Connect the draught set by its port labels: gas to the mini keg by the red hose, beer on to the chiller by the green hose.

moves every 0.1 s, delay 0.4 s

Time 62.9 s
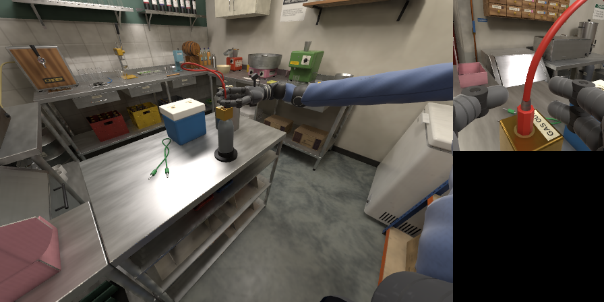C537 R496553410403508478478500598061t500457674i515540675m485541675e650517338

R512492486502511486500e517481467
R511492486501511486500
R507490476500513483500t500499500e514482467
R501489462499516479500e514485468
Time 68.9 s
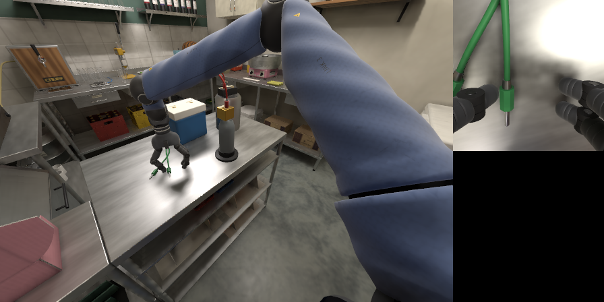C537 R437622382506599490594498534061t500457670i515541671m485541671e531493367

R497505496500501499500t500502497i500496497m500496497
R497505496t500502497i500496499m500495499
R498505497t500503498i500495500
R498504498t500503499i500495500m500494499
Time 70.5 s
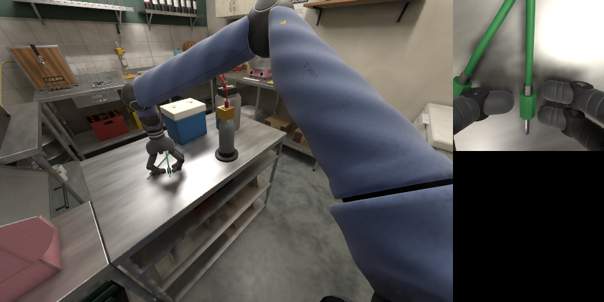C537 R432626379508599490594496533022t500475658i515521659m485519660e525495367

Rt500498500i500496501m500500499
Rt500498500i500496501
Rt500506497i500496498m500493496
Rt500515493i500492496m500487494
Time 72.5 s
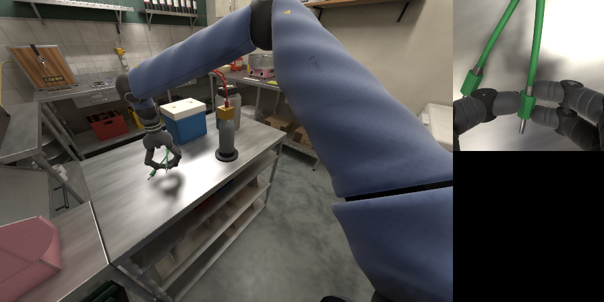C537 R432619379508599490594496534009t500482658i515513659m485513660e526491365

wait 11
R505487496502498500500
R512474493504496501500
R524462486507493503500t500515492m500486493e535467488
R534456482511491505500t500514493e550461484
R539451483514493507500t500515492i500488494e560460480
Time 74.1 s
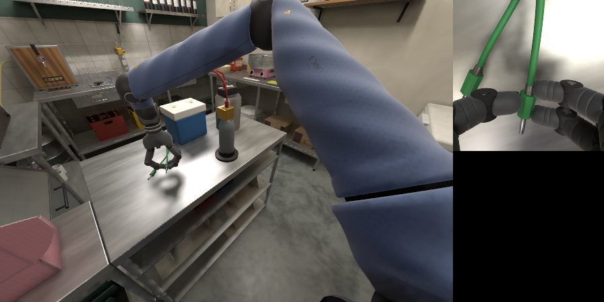C537 R433617378508599491594495535009t500482658i515513660m485513660e527490364

R538451490516498507500t500517491i500487493m500484492e560464478
R530451505519507507500t500514492i500489494m500486493e547467476
R519452520521516507500t500515492i500488494e528470475
R508455530522522506500t500517491i500487493m500484492e503473475
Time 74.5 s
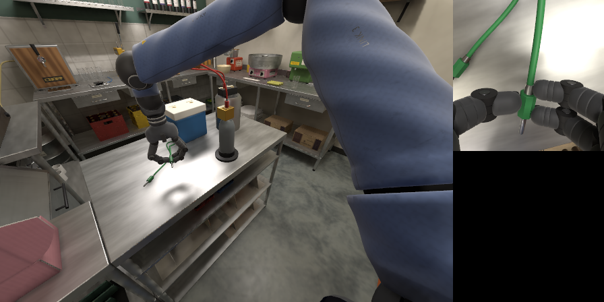C537 R445600373501600507590496543009t500482658i515513660m485513660e546474358

R501460534522525504500t500519489i500485492m500482490e480473474
R496464536521526501500t500520488i500484491e456465464
R494467538520526499500m500481490e441468463
R491468541522525497500e430481470
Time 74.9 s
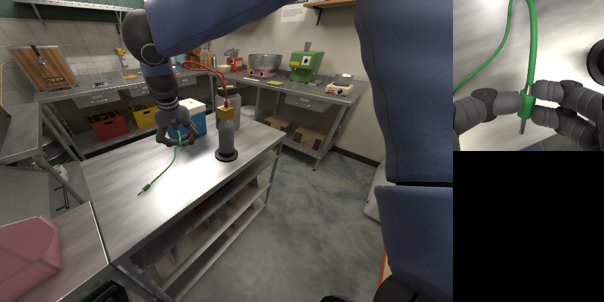C537 R454582379495595532596496528009t500482658i515513660m485513661e559463350

R488470545523523495500e422495477
R483473550524518493500e417505480
R479477552526513492500e416515483
R474486552527502491500e427521489
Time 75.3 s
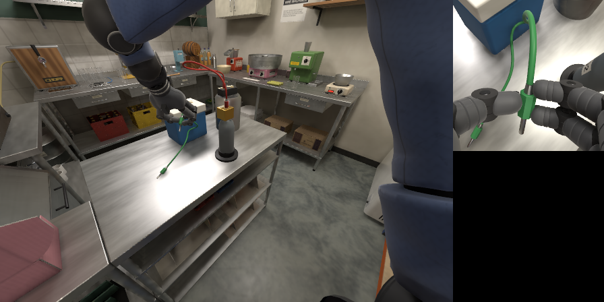C537 R453565398513580559599494486008t500482658i515513660m485513661e538449334

R470494551527491491500e443523495
R468503550526481492500e462521502
R468509547524475494500
R471513542520475496500e498524527
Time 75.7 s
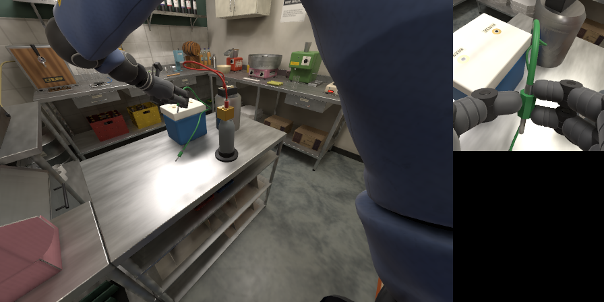C537 R448556417532558575594493466008t500482658i515513660m485513661e514451328

R477513537515479498500e516530542
R485512530510485499500e523532545
R491510522507491499500e522529538
R495505511504495500500e514520525
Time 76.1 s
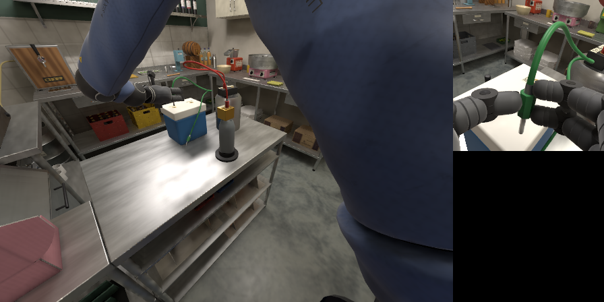C537 R435557439513526596599492489008t500482658i515513660m485513661e498459328

hold
Rm500482490
Rt500519489
R499500500t500520488m500481489
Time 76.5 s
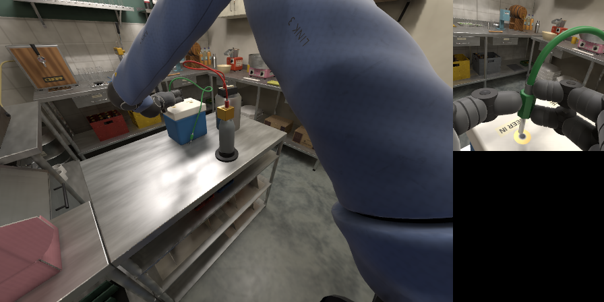C537 R428561450497514599599491504008t500482658i515513660m485513661e505469343

hold
Rt500518490i500486493m500483491
Rt500515491i500488493m500485492
hold
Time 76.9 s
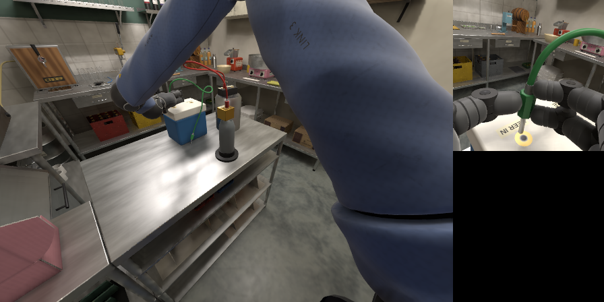C537 R428562451496513599599491505008t500482659i515513660m485513661e507471345

Rt500515492i500488494
R501500499501499499500e502506505
R502502500502499498500e506509510
R502503500502499498500e508512513
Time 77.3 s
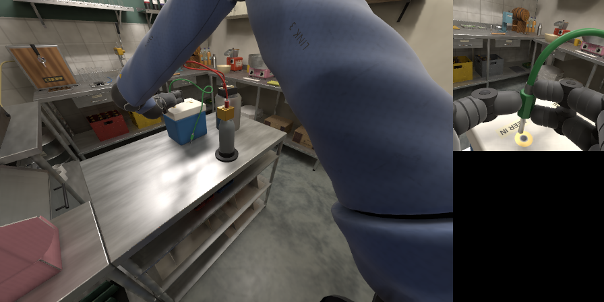C537 R428562451496513599599491506009t500482659i515513660m485513661e507471345

R501503500502499499500e507513514
R501504499502499499500e504511510
R500503498
R499504498
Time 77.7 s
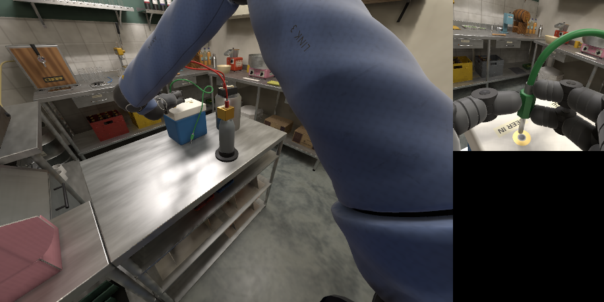C537 R429562451495512599599489506009t500482659i515513660m485513661e508472347

R499504499
R499504499
R499504499i500488493
R499504499t500516491i500487493
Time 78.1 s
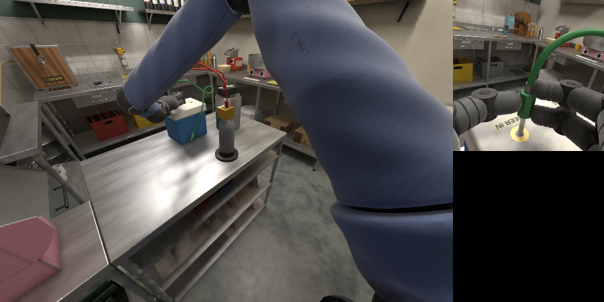C537 R429564451494510599599488507009t500482659i515513660m485513661e509476350

R499504499t500515491i500488493m500486492
R499504499m500485492
R499504499m500486492
R499504499
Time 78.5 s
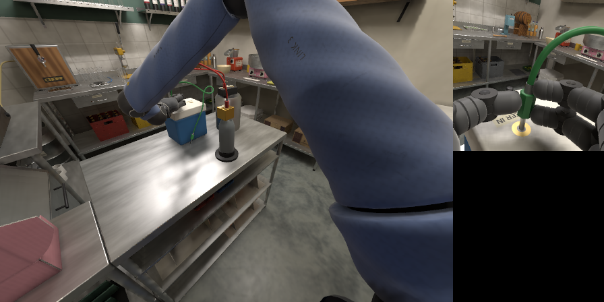C537 R429567452494510599599488507009t500482659i515513660m485513661e509477351

R499504499
hold
R499500499
Rt500516491i500487493m500484492
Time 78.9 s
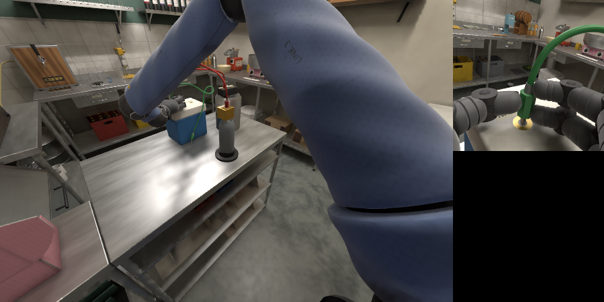C537 R429569452494510599599488507009t500482659i515513660m485513661e508479352

Rt500517490i500486492m500484491
Rt500515492i500488494m500486493
Rt500512493i500491495m500489494
R499498499t500505497i500499498m500498497
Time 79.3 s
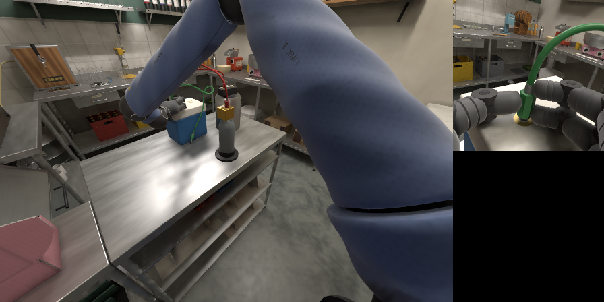C537 R429570452494510599599488507009t500482659i515513660m485513661e508479352

Rt500497499i500507499m500507498
Rt500495500i500508499m500508499
R500496500501500502500i500508500m500508500
R500494502502500505500i500505500
R500493503502500507500i500501500m500502500
R499493503502500508500
R499494502501500506500
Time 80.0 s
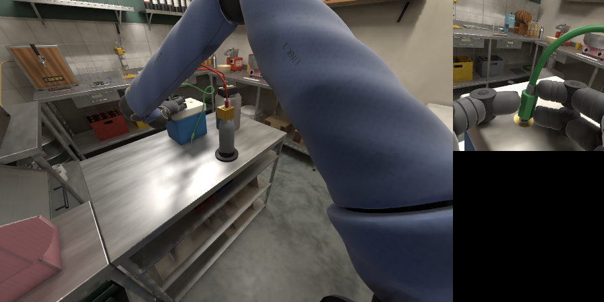C537 R429570452494510599599488507018t500479658i515519660m485519660e508479352

hold
hold
hold
hold
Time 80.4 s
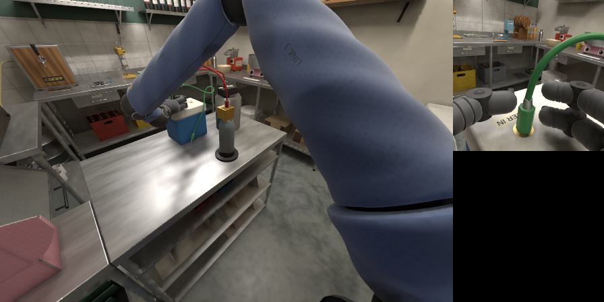C537 R429567453493507600600497507023t500476659i515522660m485522660e509480353

hold
hold
R499498498
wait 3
R500501499t500506500i500496500m500495500
R500502499
Ri500496500
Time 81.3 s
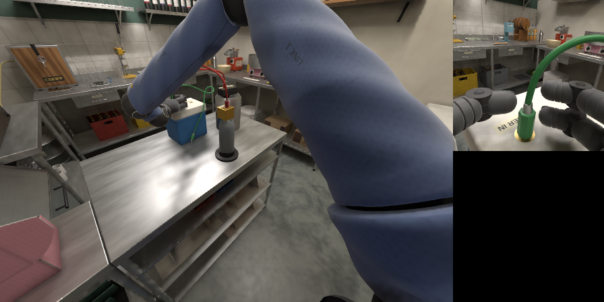C537 R429567453493507600600499507023t500476659i515522660m485522660e510480353

R499499498t500500499i500495500m500495500
R499499498t500498499m500495500
Ri500496500m500500501
Rt500499500i500495500m500501500
hold
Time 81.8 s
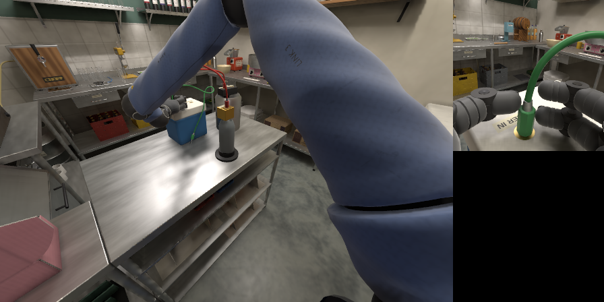C537 R429568454493507600600499507014t500481659i515518660m485518660e510480354

Ri500495500
Ri500495500
Ri500495500
R499500499i500495500
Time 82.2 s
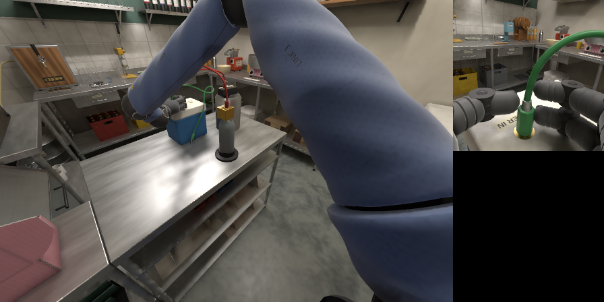C537 R429568453493507600600499507013t500479658i515514660m485517661e509480354

R499504499i500494500
R499507499t500505498i500497498m500497498
R499510499t500512494i500492494m500491495
R499510498t500519490i500486490m500485493
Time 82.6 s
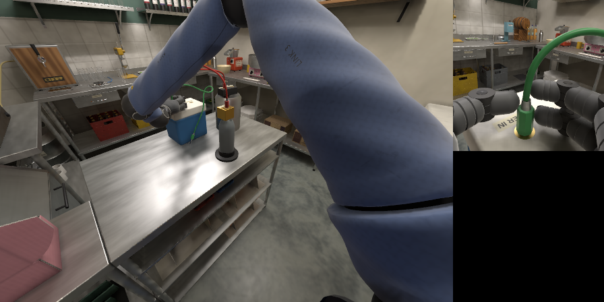C537 R429568453493507600600499507012t500479659i515509661m485517660e509481354

R499507497t500520488i500484489m500485492
Rt500519489m500485493
R499503497i500484490
R499499497501500500500
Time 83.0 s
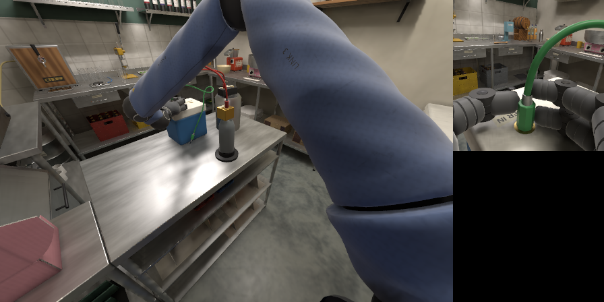C537 R429570454493507600600500507008t500481658i515508660m485515659e509482355

R500497497m500485493
R500495496
R500495496
hold
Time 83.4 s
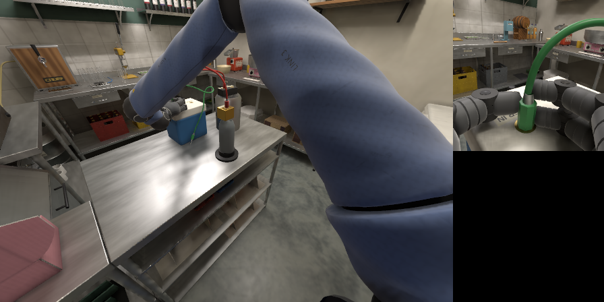C537 R429570454494507600600499506006t500483658i515507660m485515659e509483355

hold
R499494497t500517490i500487491m500487493
Rt500508495i500497496m500495497
R500494496t500498500i500510499m500504500
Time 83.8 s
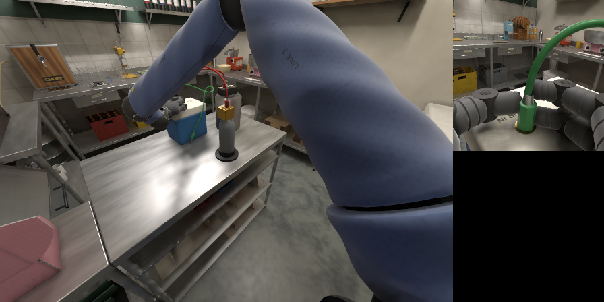C537 R429570454494507600600499506006t500483658i515507660m485514659e509482354

Rt500494501i500514500m500507501
Rt500494501i500514500m500507501
R499497498t500495501
R499498499t500498500i500503500
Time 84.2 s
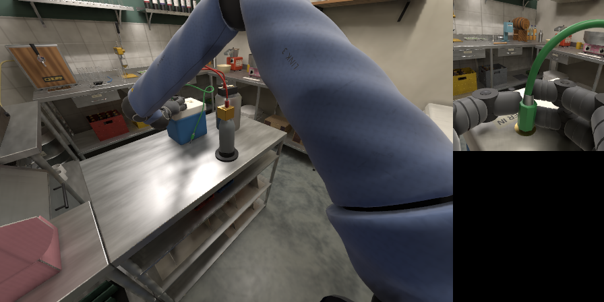C537 R429569454494506600600499506007t500482658i515509660m485515659e509482354

R499497498t500500499m500500501
R500494496t500501500i500499500m500499500
R500492496t500501500i500499500m500499500
hold
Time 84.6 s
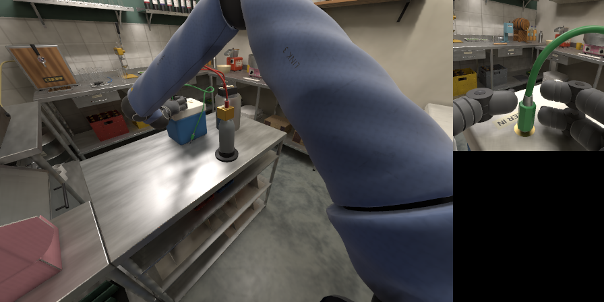C537 R429568453494506600600499507023t500477659i515522660m485522660e509481354

hold
R499499499
hold
Rt500504500i500496500m500496500
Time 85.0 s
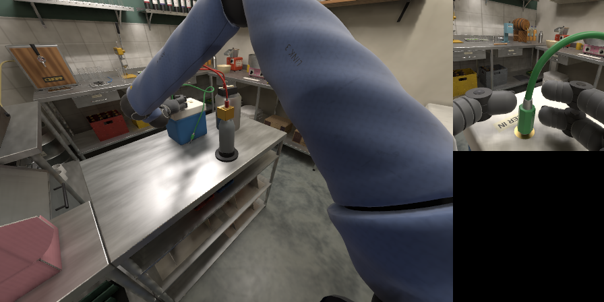C537 R429566452493506600600499507023t500477659i515522660m485522660e510480353

R499499498t500505500i500495500m500495500
R499500499i500495500m500495500
Rt500503500i500495500m500495500
Rt500503500i500495500m500499500
Rt500503500i500495500
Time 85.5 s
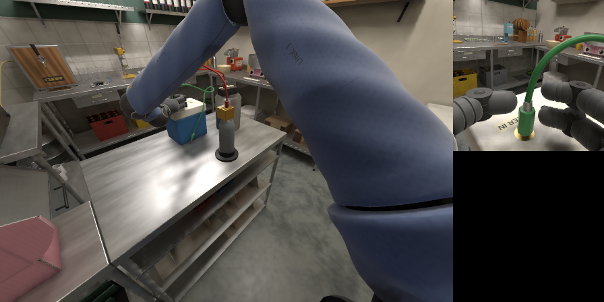C537 R429566453494506600600499507019t500478659i515520660m485520660e510480353

R499499498t500498500i500495500
Ri500495500
Ri500494499m500500499
Ri500494500
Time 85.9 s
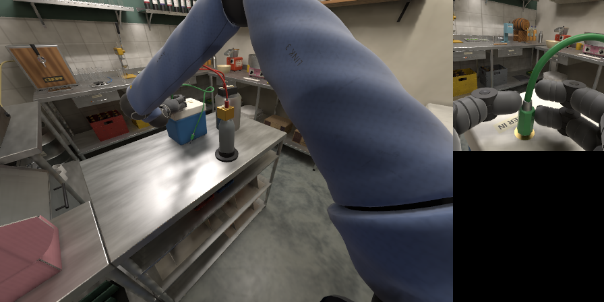C537 R429567453494506600600499507011t500482659i515515660m485517661e509480353

Ri500494500
R499499499i500494499
R499500499t500505498i500496497m500497499
R498504499t500512494i500491494m500491496
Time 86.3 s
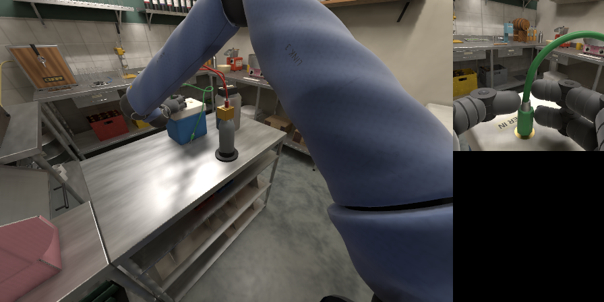C537 R429567452493506600600499507011t500480659i515510661m485517660e509480353

R498509499t500519489i500486490m500486493
R499513499t500519488i500484490m500486492
R499516498t500518489m500486493
R499516498
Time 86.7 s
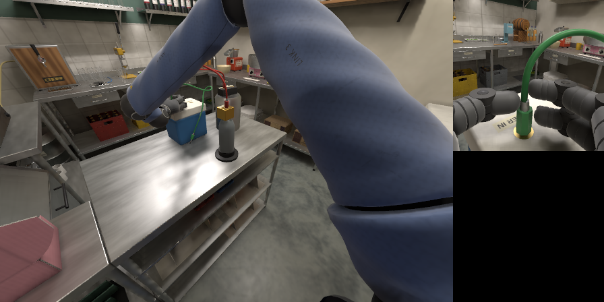C537 R429567453493506600600499507009t500481659i515508661m485516659e509481354

R499515498t500518489
R499511498m500485493e495504500
R499507498e495501499
R499505498
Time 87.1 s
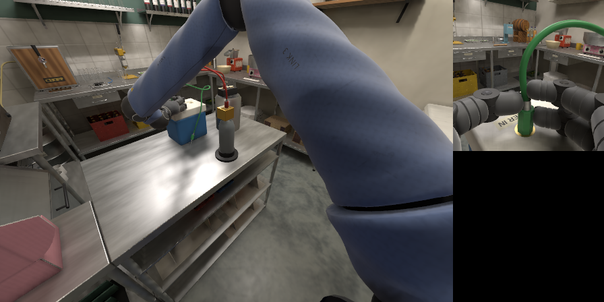C536 R429568454494506600600500506004t500484657i515506659m485515659e509482356

R499503498i500485491
R499502498
hold
hold
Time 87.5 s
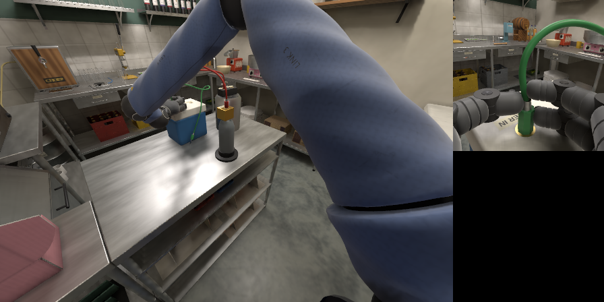C536 R429568454494507600600500506004t500484657i515506659m485515659e509481355

R499502498t500515491i500488493m500488494
R499501498t500503496i500502498m500498498
R499500498t500490500i500517500m500510500
Rt500485501i500520500m500514501
R499499496t500484503i500522501m500516502
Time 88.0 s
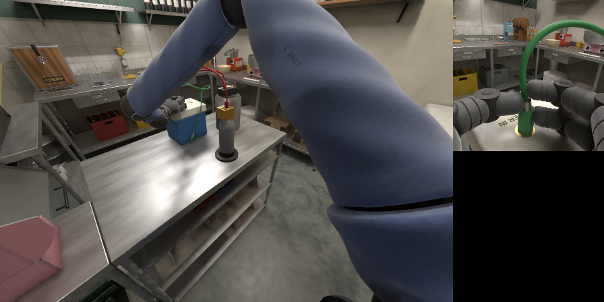C537 R429568453494507600600500506004t500484657i515506659m485515659e509481354

R500497494t500490501i500513501m500509501
R501496486500500501500t500497501i500505501
R502496476499499503500m500500501
R504493462498499504500t500501500m500499500e500487490
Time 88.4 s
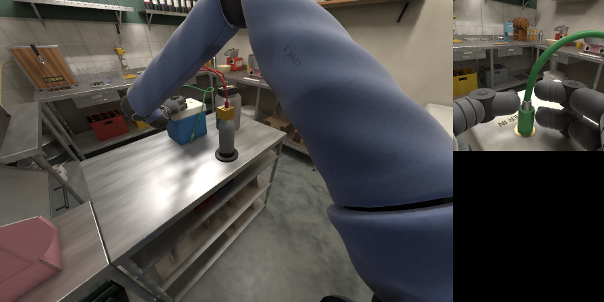C537 R429568453494507600600500507020t500477657i515518659m485521659e509481354

R506491450497499504500e490472473
R509492443494499503500e486460460
R513497443491499503500e495460462
R519510452487499502500e517473483
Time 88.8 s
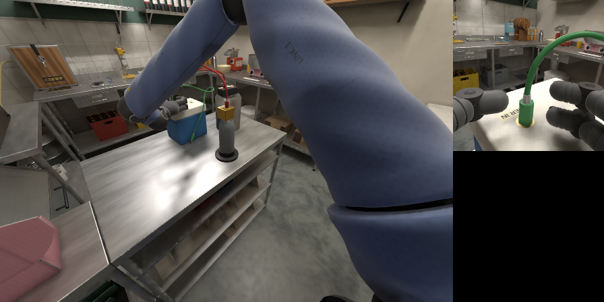C537 R430567447492507599600501507040t500468659i515530660m485530660e509479352

R524525463484498502500e533489504
R526539481488497502500e531506519
R525548494494496503500e518520526
R522553505500495504500e505532531
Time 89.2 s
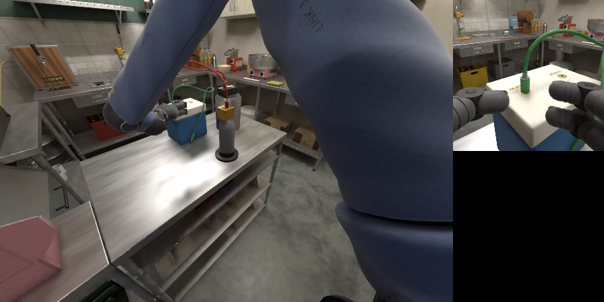C537 R435566423488516598599508510039t500469659i515530660m485529660e509461338

R520552512504495505500e498539533
R518551517505495505500e497545534
R516549519505494505500
R512543520504493505500e526545538
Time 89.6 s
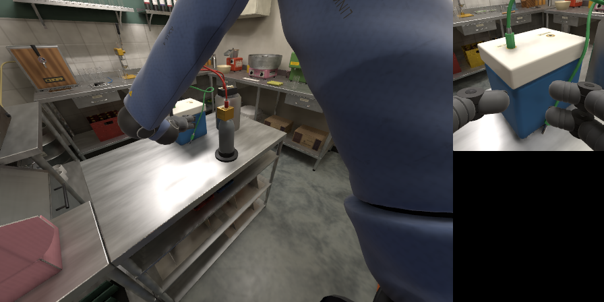C537 R443580416484529594598513513038t500469659i515530660m485529660e516464343

R508534520503494505500e540536534
R504522518501495505500e532513516
R499512514499496504500e516493500
R496502506499497502500e502486493
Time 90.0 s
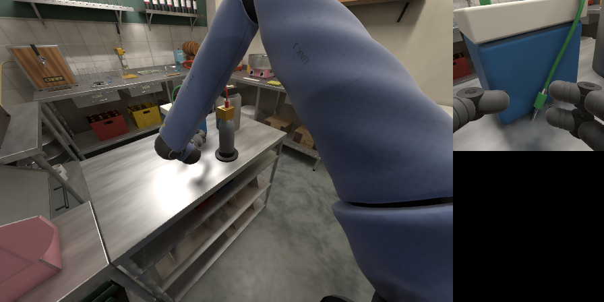C537 R451602423474521594596519522038t500469659i515530660m485529660e516481356

Re493488492
hold
R499499498
hold
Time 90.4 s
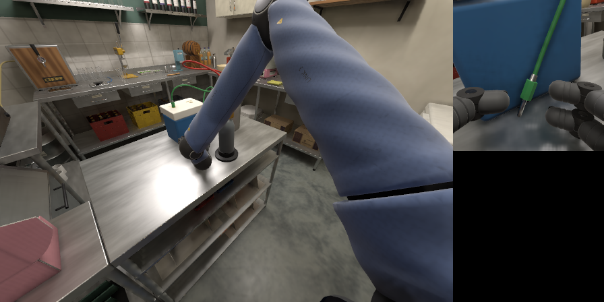C537 R453613431467517593593525528038t500469659i515530660m485529660e530490366

R499499499t500504500i500496500m500496500e499497498
R497501504499498500500t500505500i500495500m500495500e522502505
R496502510498497501500e544508512
R498502514498496502500t500502499i500498499m500498499e554516515
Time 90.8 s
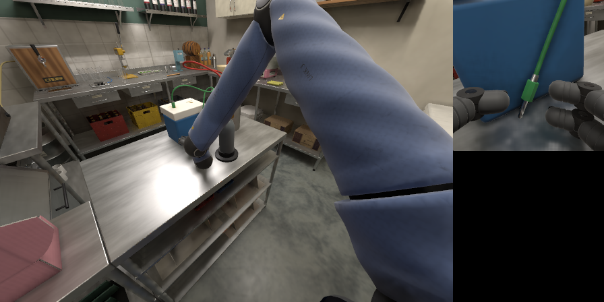C537 R453613431466517592592525529038t500469659i515530660m485529660e529488364

R497502513498495502500t500499500i500499500m500499500e547516511
R495501513499495502500t500500499i500497499m500498499e530513507
R494499511499495501500t500506497i500493498m500494498e513504502
R495499509500496501500t500501500i500499500m500499500e505502501
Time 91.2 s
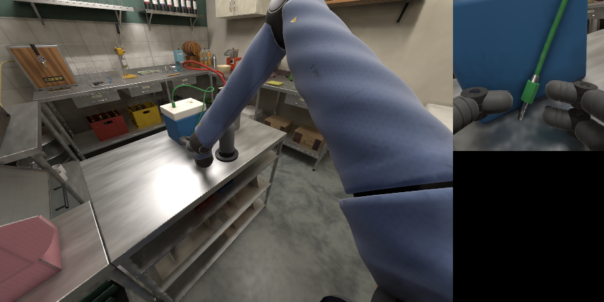C537 R453614434465518592592526530030t500473659i515526660m485525660e541492368

R497499508i500502501m500501501e503504502
R498500508500499500500t500498503e505508503
Rt500498503m500502501
hold
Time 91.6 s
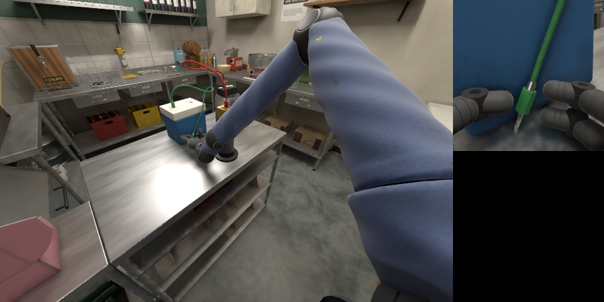C537 R451615440460520590590529534024t500475657i515521659m485522659e558500372

hold
R498499503500501500500t500503501i500499500m500499500e515515506
R500498501501499500500t500506499i500496499m500497499e525520508
R499499501501498500500t500509497i500493498m500494498e532527510
